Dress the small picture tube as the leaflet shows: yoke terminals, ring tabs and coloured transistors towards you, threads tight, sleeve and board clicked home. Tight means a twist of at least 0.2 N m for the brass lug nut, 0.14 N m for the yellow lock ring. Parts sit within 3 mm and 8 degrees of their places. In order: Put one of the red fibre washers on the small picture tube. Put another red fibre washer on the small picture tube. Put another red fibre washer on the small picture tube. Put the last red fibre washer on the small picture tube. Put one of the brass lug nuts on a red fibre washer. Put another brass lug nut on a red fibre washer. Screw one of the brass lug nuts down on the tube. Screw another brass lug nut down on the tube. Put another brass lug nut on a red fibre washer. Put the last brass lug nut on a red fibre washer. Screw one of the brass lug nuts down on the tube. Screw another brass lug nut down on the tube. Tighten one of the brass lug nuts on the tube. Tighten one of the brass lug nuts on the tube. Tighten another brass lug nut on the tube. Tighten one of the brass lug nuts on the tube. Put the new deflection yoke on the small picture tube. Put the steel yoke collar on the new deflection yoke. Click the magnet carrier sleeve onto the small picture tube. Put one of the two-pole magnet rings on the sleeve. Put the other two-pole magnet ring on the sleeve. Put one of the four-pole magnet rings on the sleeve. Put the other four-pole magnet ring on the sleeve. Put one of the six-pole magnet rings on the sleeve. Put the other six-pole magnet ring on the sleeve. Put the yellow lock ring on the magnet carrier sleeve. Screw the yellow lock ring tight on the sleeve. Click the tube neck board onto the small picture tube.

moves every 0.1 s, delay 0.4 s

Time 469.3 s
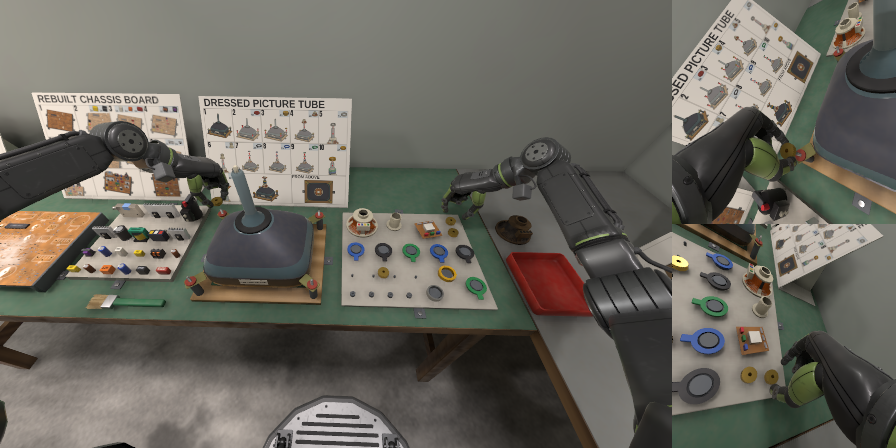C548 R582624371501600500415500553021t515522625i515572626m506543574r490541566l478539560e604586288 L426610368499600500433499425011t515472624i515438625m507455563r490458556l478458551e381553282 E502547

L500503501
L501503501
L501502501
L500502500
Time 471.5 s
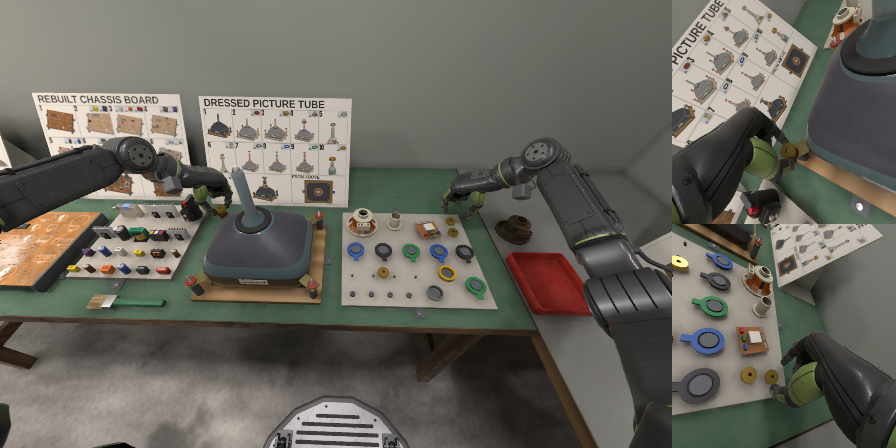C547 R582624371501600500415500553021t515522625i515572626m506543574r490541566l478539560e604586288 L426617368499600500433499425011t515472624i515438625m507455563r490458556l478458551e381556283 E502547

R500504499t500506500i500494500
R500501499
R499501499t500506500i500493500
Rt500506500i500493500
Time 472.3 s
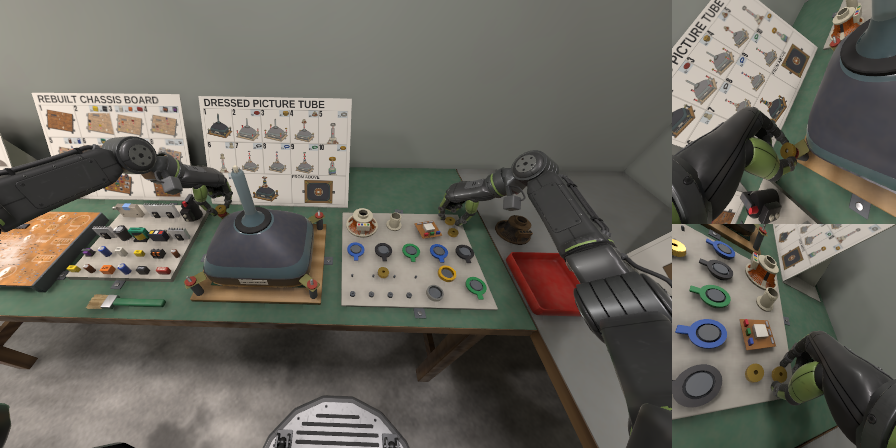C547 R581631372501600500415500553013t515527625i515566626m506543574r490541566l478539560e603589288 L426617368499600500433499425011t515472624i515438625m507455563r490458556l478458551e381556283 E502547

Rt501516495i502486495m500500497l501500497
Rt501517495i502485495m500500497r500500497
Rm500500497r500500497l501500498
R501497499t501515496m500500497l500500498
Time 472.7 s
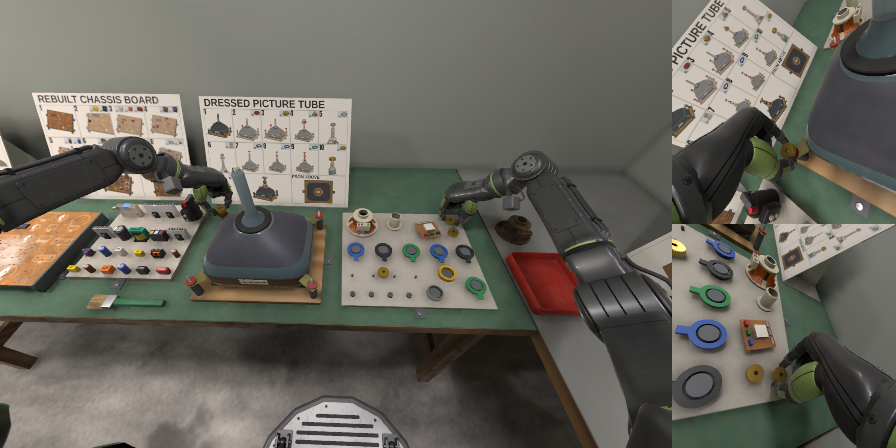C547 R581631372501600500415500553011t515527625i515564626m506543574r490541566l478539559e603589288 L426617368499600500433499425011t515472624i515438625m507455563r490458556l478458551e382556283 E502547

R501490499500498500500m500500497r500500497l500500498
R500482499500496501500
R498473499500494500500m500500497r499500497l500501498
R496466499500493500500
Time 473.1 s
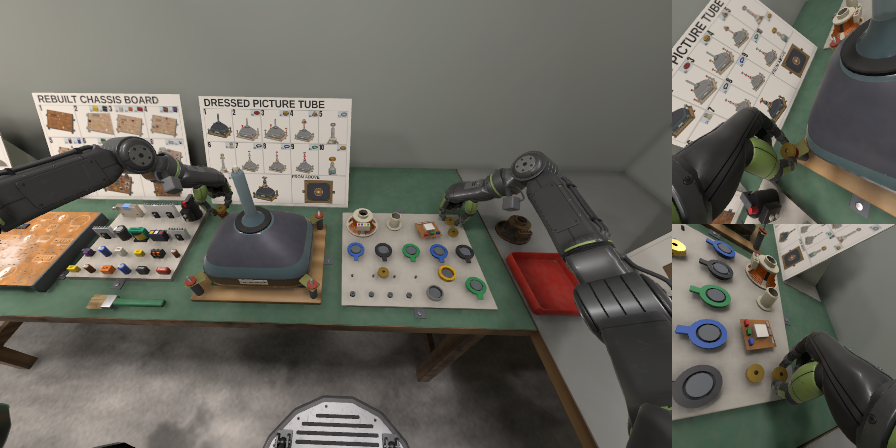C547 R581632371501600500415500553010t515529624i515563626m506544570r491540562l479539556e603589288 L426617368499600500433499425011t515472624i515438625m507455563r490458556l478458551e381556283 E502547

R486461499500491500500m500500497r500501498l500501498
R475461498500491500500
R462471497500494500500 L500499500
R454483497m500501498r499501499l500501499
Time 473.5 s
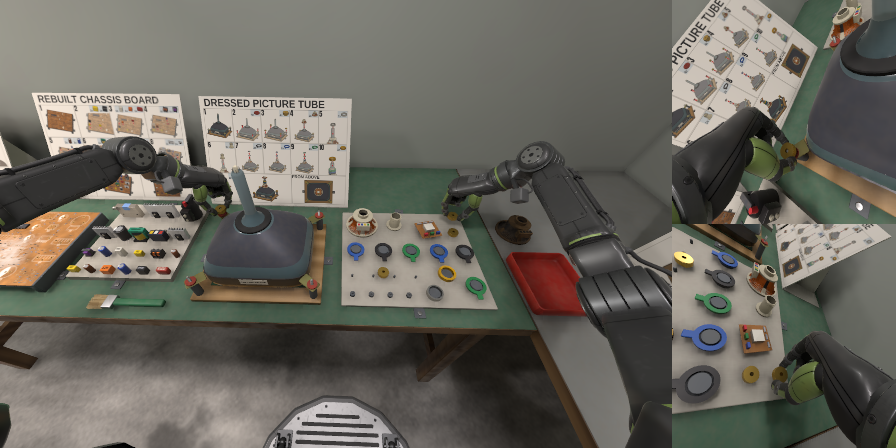C547 R581625371500600500412500548010t515529624i515563626m506544567r490540559l479540554e603586289 L426617368499600500433499425011t515472624i515438625m507455563r490458556l478458551e381556283 E502547

R450491497
R448495497 Li502513496r500499500
R447497496r500501499e484503509
R448497496
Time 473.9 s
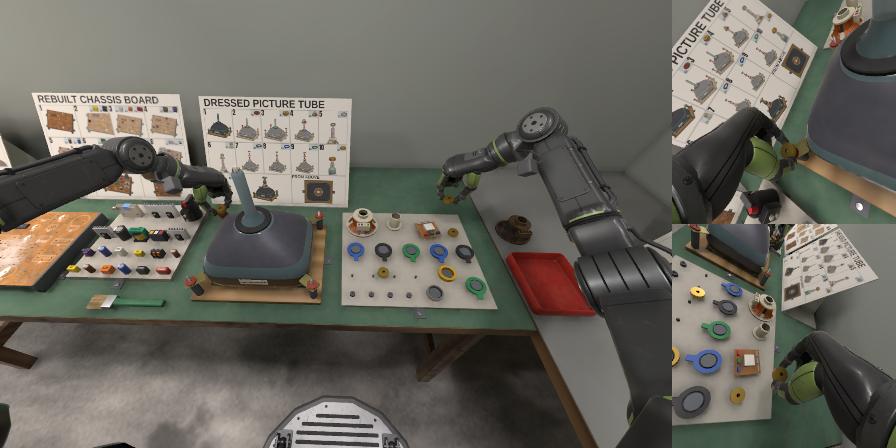C547 R571610371500600501407500538010t515529624i515563626m506544564r490541557l479541552e600581294 L426617368499600500433499425011t515472624i515438625m507455563r490458556l478458551e382556283 E502547

R449496497
R448497497
R448497497
R448497497
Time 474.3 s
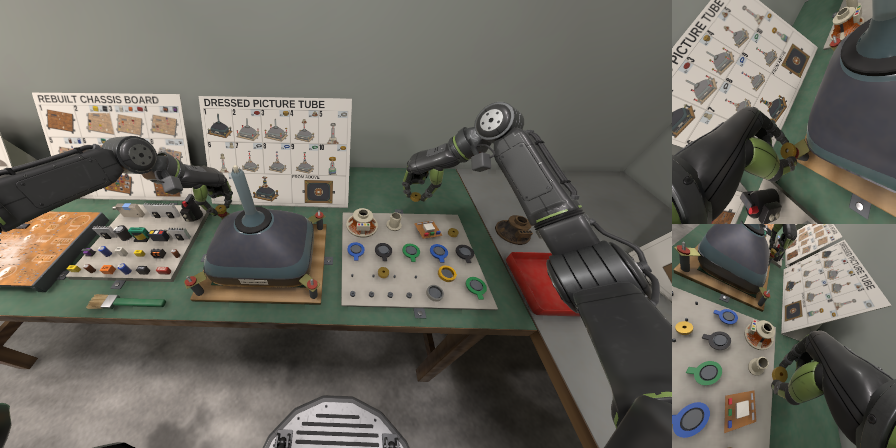C547 R548608370500600500407500538010t515529624i515563626m506545563r490542557l478542551e593583297 L426617368499600500433499425011t516472624i515438625m507455563r490458556l478458551e382556283 E502547

R448496497
R450496497500500500500
R453497497
R458498497
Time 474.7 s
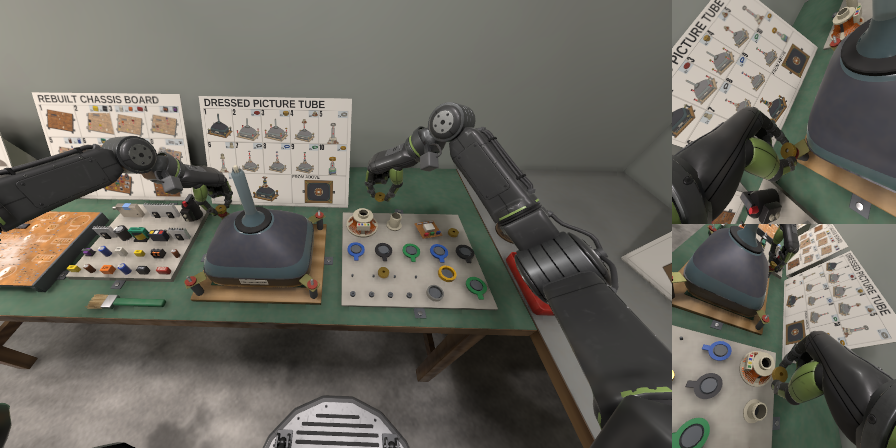C547 R525607369500600500407500538010t515529624i515563626m506545563r490543556l478542551e583584302 L426617368499600500433499425011t516472624i515438625m507455563r490457556l478458551e382556283 E502547

R466500497
R474502498
R484504499
R492505499
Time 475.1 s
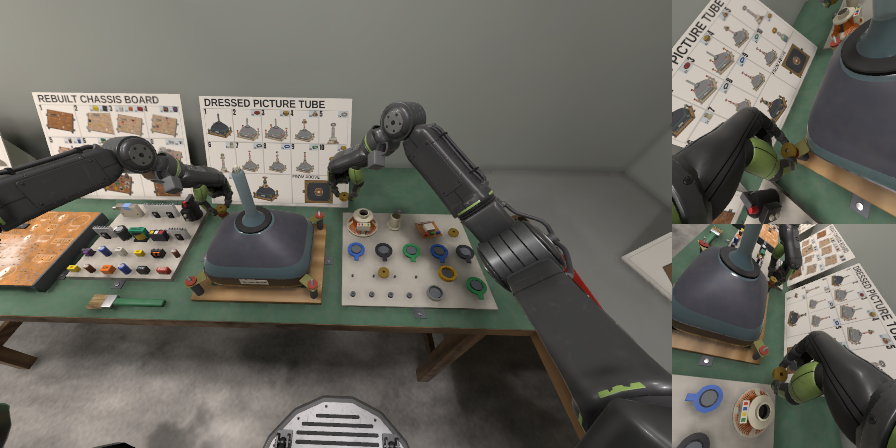C547 R503606368500600500407501537010t515529624i515563626m506545563r490543556l478542551e569583307 L426617368499600500433499425011t516472624i515438625m507455563r490457556l478458551e382556283 E502547

R497505498t500516496
R499503499
hold
Lt500484495
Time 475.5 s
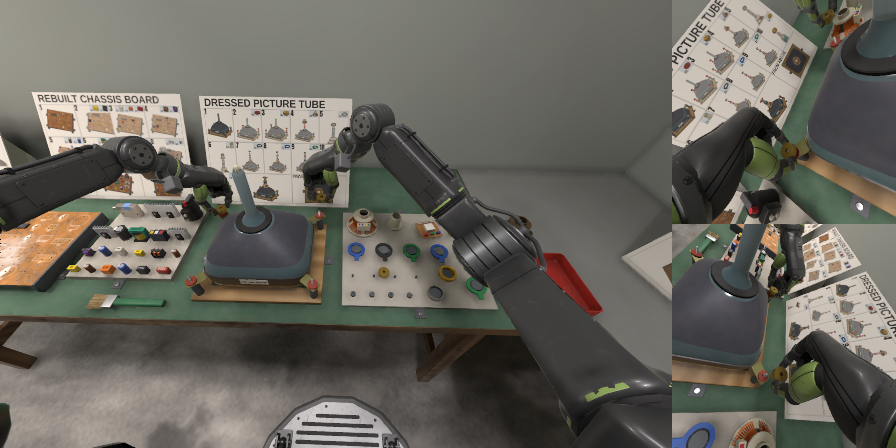C547 R491607368500600500407500537010t515529624i515563626m506545563r490543556l478542551e561582308 L426617368499600500433499425011t516472624i515438625m507455563r490457556l478458551e382556283 E502547

hold
hold
hold
hold
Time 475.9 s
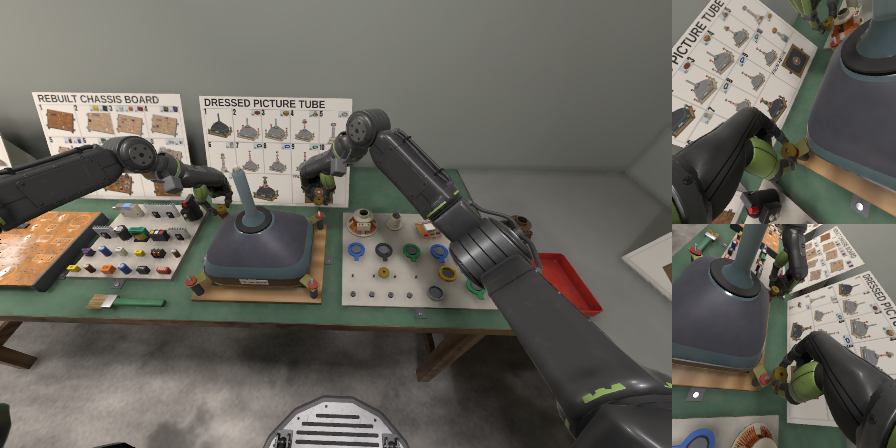C547 R490609368500600500407500537010t515529625i515563626m506545563r490543556l478542551e560583308 L426617368499600500433499425011t516472624i515438625m507455563r490457556l478458551e382556283 E502547

R501499499
R501500497
R501502496
R501503496
R501502496
R501503496
R501504497
R501504498
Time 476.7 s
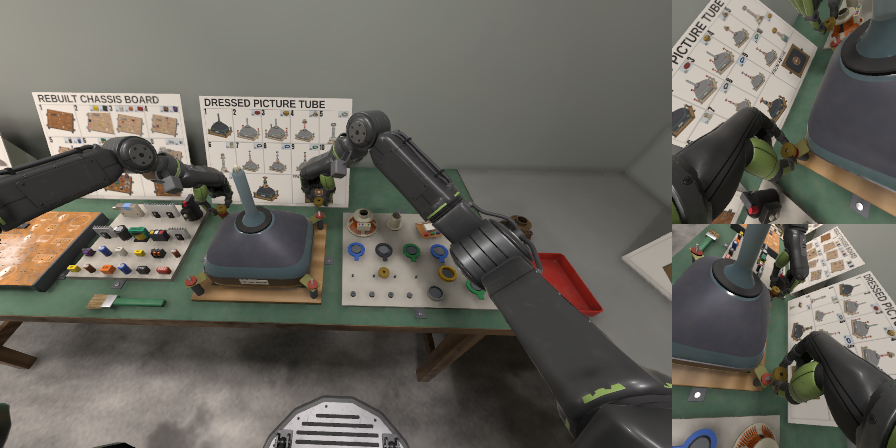C547 R490609367500600500407500537010t515529625i515563626m506545563r490543556l478542551e561584307 L426617368499600500433499425011t516472624i515438625m507455563r490457556l478458551e382556283 E502547

R501504499
R501504500
R500503501
R499502501
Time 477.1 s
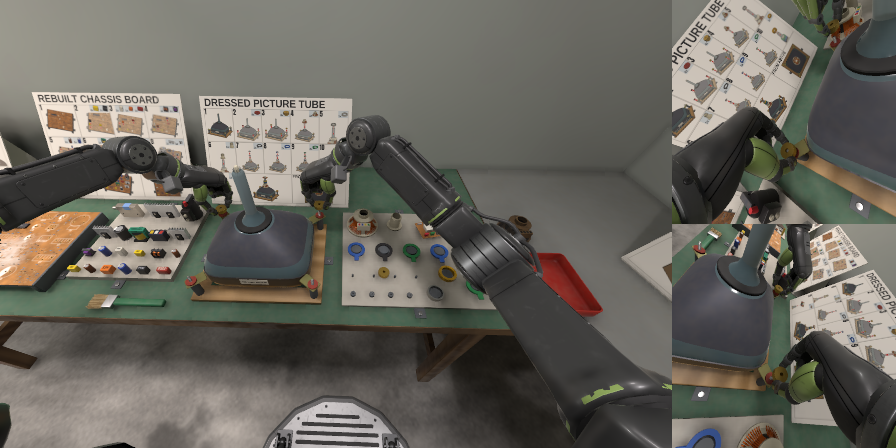C547 R490611366500600500407500538010t515529625i515563626m506545563r490543556l478542551e561585307 L426617368499600500433499425011t516472624i515438625m507455563r490457556l478458551e382556283 E502547

R500502500
R501503500
R501504500
R501504499
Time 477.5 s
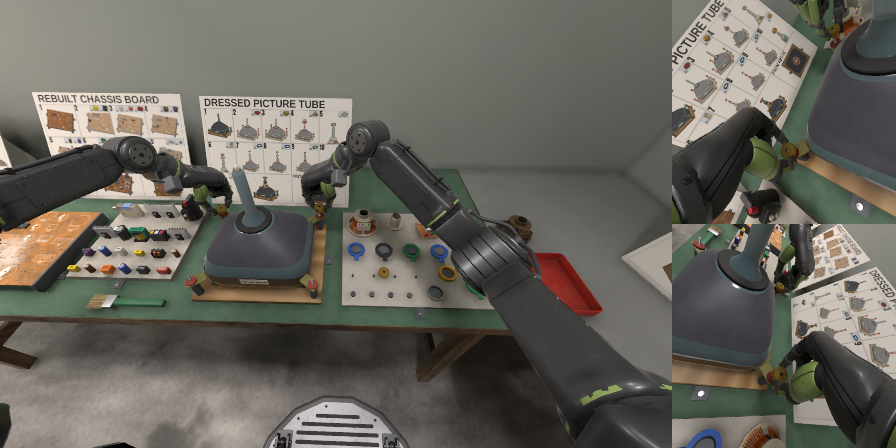C547 R490613366500600500407500538010t515529625i515563626m506545563r490543556l478542551e561586306 L426617368499600500433499425011t516472624i515438625m507455563r490457556l478458551e382556283 E502547

R501504498
R501503499
R501503499
R501503499
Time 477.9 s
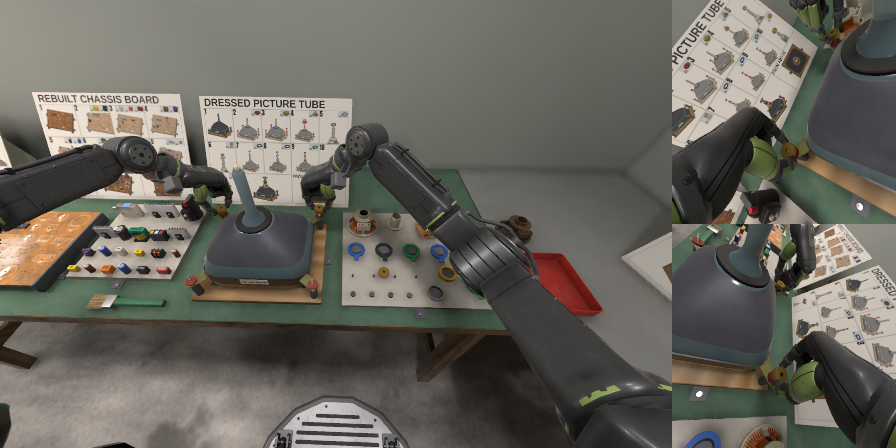C547 R490615366500600500407500537010t515529625i515563626m506545563r490543556l478542551e561587306 L426617368499600500433499425011t516472624i515438625m507455563r490457556l478458551e382556283 E502547

R501499499
hold
hold
L501498499
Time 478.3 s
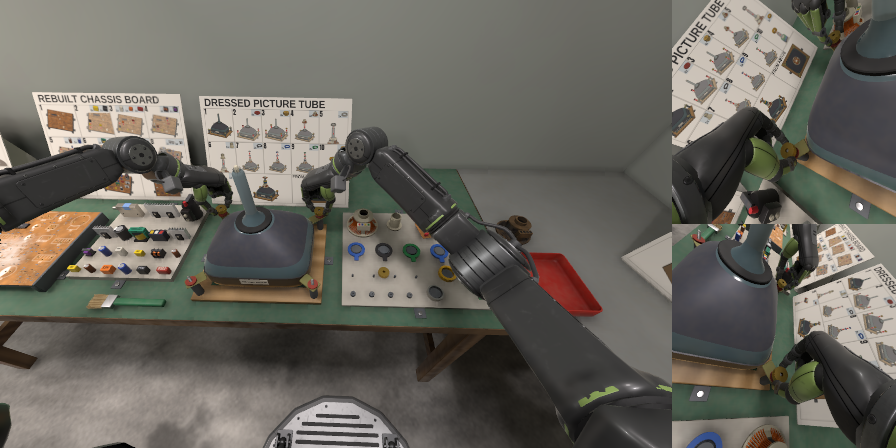C547 R490617366500600500407500537010t515529625i515563626m506545563r490543556l478542551e561588306 L426617368499600500433499425011t515472624i515438625m507455563r490457556l478458551e382556283 E502547

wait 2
Rt501513496i502487496 Lt500487497i502511497
Rt501506499i501495499 Lt500494499i501505499
Rt500499500i500501500 Lt500501500i500499500
Rt500497500i500503500 Lt500503500i500497500
Rt500495500i500504500 Lt500504500i500495500
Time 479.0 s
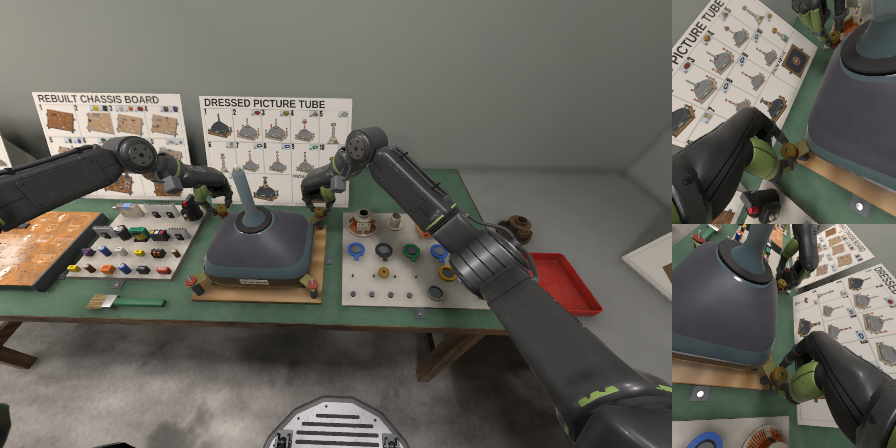C547 R490617366500600500407500537011t515528625i515564626m506545563r490543556l478542551e561588306 L426617368499600500433499425012t515473624i516437625m507455563r490457556l478458551e382556283 E502547

Rt500487499i500514499m500499504r500500503l501498502 Lt500513500i500485500m500501504r500500503l500501501
Rt500489500i500512500m500499506r500499504l501497503 L501499499t500510500i500488500m500501506r500501504l501502505
Rt500493500m500501507r500497504l500498505 Lt500506500m500500506r500502507l500501504
Ri500502500m500500506r500498505 Lm500500506l500501503
Rm500500505r500500504l500500502 Lm500500505r500499503l500500502
Rt501501500m500499504r500500504l501500502 Lm500501504r500500502
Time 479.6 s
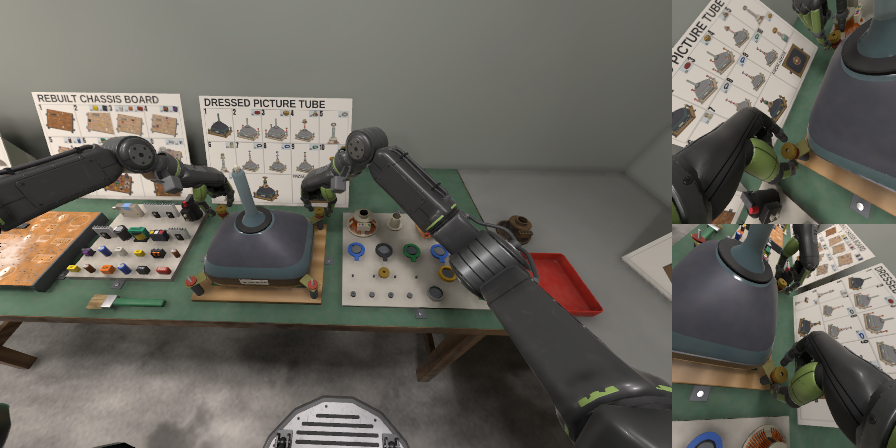C548 R490617366500600500407500537024t515519624i515573625m506544565r490542558l479540552e561588305 L426617368499600500433499425025t515481625i515427626m507456565r490458558l478459552e382556282 E502547

R508498497 L495498493m500500503r500500502l501500502
R517498494r500500502l501500502 L489497486
R517498495l500500502 L491497484l500500502
R513498498r500500501 L499498485r500501501
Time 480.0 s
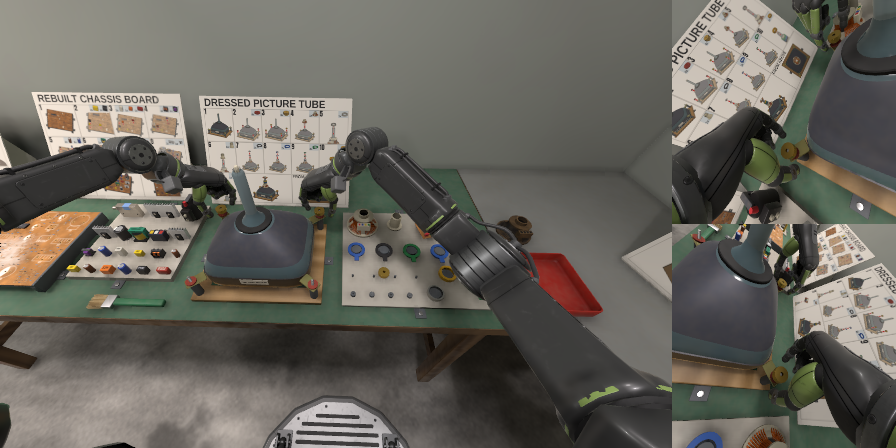C548 R490617366500600500407500537031t515515625i515578625m506544572r490540563l478539556e561588305 L426617368499600500433499425030t515484624i516423625m507456572r490459563l478460556e382556283 E502547

R514499499500500499500i500494500 L499499485i500506500
R518499498i500491500 L495499483i501510500
R521499492i501486500 L488499483i500514500l501501501
R521500486i503480500 L481499484i500518499
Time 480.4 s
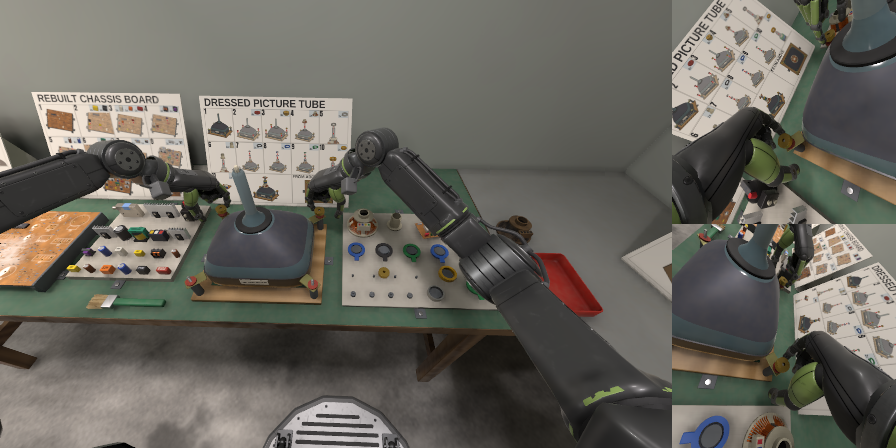C548 R495616365500600500407500537033t515516625i515584626m506543574r490540566l479539559e566589304 L423616363499600500433500425033t515484624i515416626m507456574r490459565l478460558e379556278 E502547

R506500480i504477500 L478499498i499520499
R489499481i502492499 L481499517i498509499
R481500492i500503500 L496501523i499497500
R481501503i499507501 L510500520i499493501
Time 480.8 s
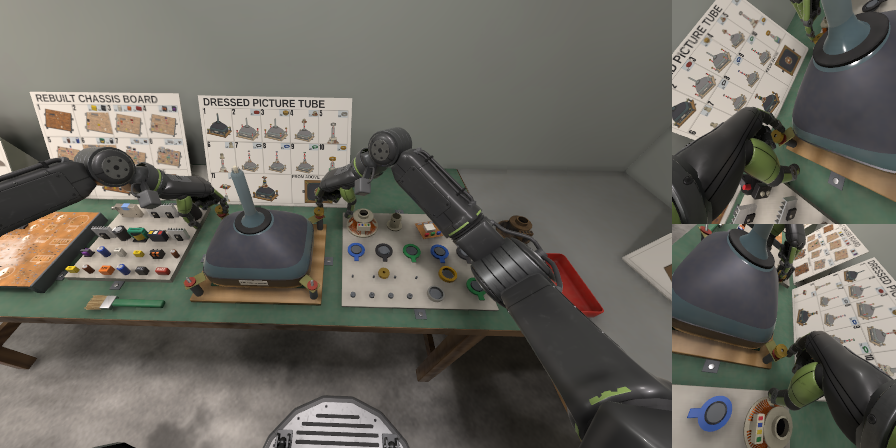C548 R502616364501600501408500539034t515516625i512587625m506543574r490540566l478539559e570590302 L421616357500600500432499426034t515484624i518415626m507456574r490460566l479461560e376556272 E502547

R487499510 L517498510
R495498513 L517498499e503496506
R503498514i498506500 L515498491
R509498514i498504500 L515499487i502500500
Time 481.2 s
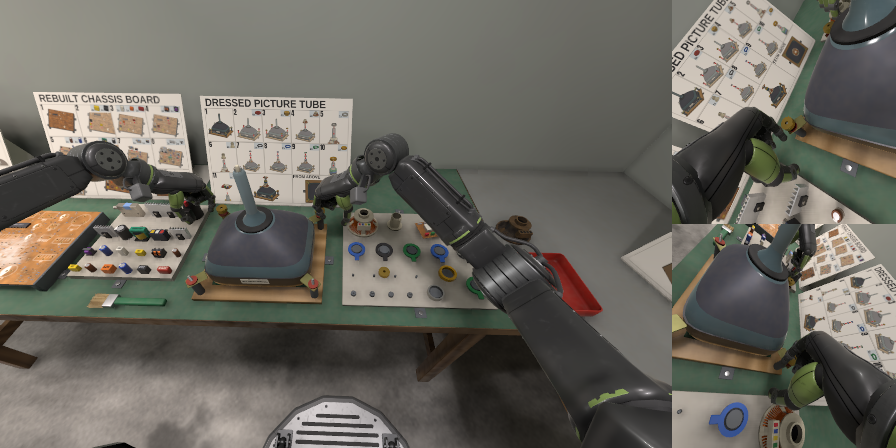C547 R498617359501600500407501537028t515516625i516574625m506543574r490540566l478539559e572592302 L416617364500600500433500426027t515484624i515427625m507456574r490460566l479461560e378557275 E502547

R516499508i497499499 L510500483
R520498500 L500499480i504510500
R521499492i499489499 L488499480i503513499
R520499486i502483500 L481499483i502517499
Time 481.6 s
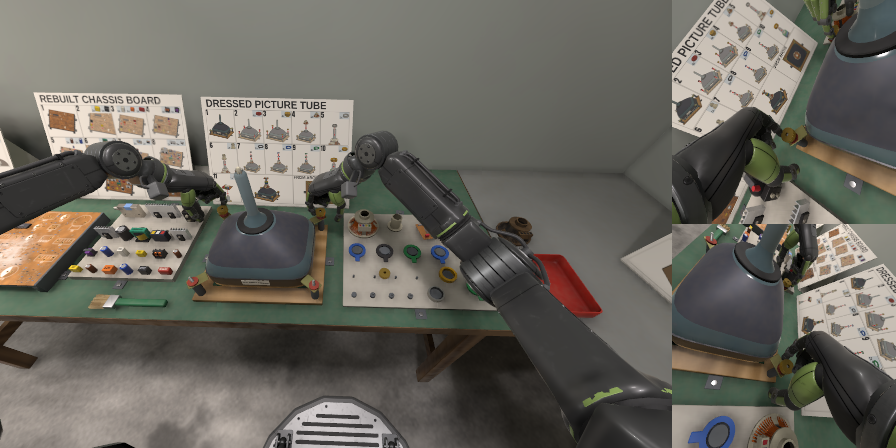C548 R495618363501600500407501536032t515516625i516582626m506543574r490540566l478539559e567590304 L422617364499600500434500425033t515484624i512415626m507456574r490460566l479461560e380556278 E502547

R506499480i504479500 L478499497i500519499
R489499480 L481499516i498510499
R482500492i501500501 L495500522i498498501
R482501503i500504501 L510500520i498494501
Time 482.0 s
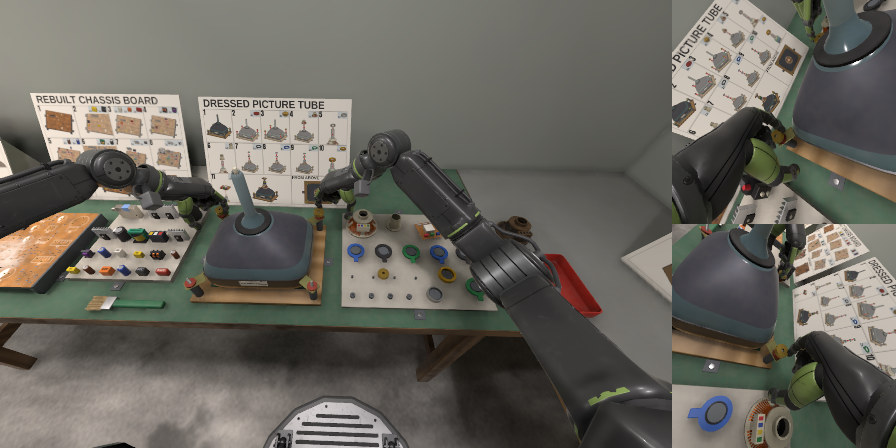C548 R501617363501600501408500538035t515516625i512588625m506543574r490540566l478539559e570590302 L421617357499600500433499426034t515484624i519415625m507456574r490460566l479461560e376556272 E502547

R488499510 L517498510i499493501
R496498513i499504500 L517498499i499496500
R503498514i498505500 L516498491i500497500e498496499
R509498514i498504500 L515498486e498496495
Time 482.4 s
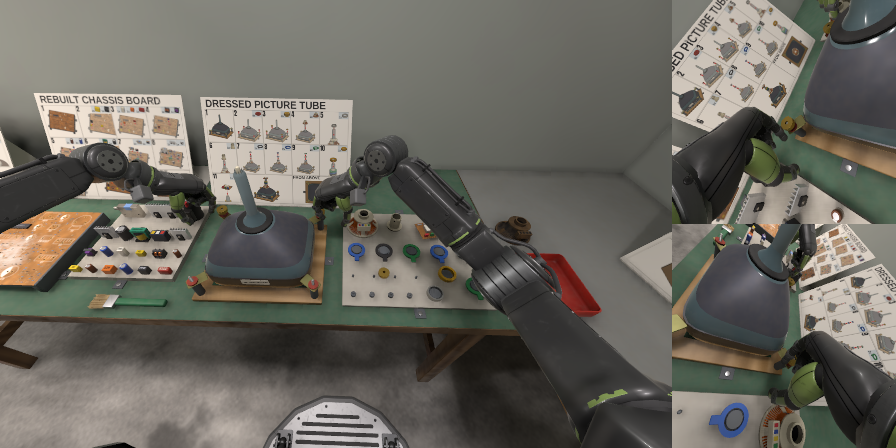C547 R497618359501600500407501537028t515516625i515575625m506543574r490540566l478539559e572593302 L416617364500600500433499426027t515484624i516427625m507456574r490460566l479461560e378557275 E502547

R516498508i497499500 L509499482i503505500e495499490
R520498500i498494500 L499499480i504510500e492501486
R521499493i499489500 L488499481i503513500e491501483
R521499487i502483500 L481499483i501517500e492500484
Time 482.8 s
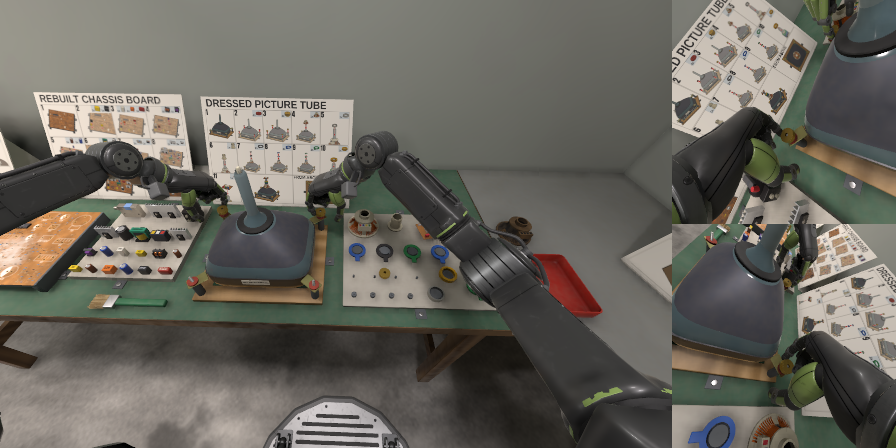C548 R495618363501600500407501536032t515516625i516582625m506543574r490540566l478539559e567590304 L422617364499600500434500425033t515484624i512415625m507456574r490460566l479461560e380557278 E502547

R507499480i503478500 L478499497i499519499
R490499479i502488500 L480499515i498512498
R482500491i501500500 L495501522i499499500
R481501503i501504501 L509500519i498494501
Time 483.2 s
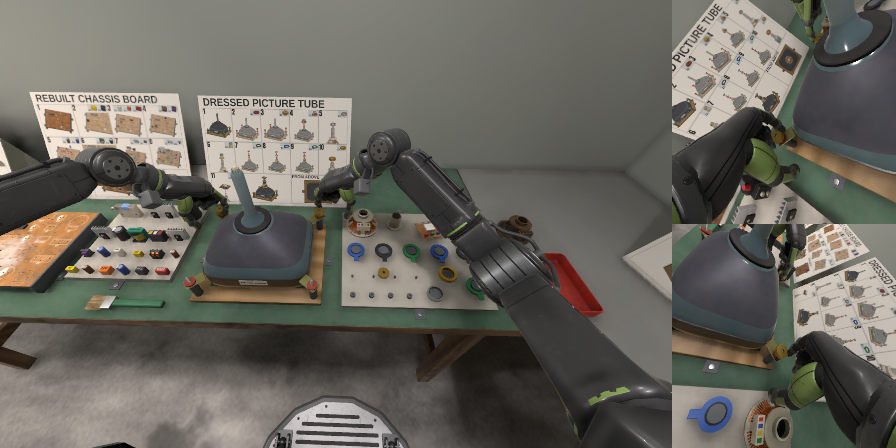C548 R501617364501600501408500538036t515516625i512590625m506543574r490540566l478539559e569590302 L421616357500600500433500426034t515484624i519414626m507456574r490460566l479461560e376555272 E502547

R488500510i500505500 L517498509i499493501
R496498513 L517497499i499496500
R503498514i499505500 L516498491i500497500
R509498514i498505500 L516498486i502498500
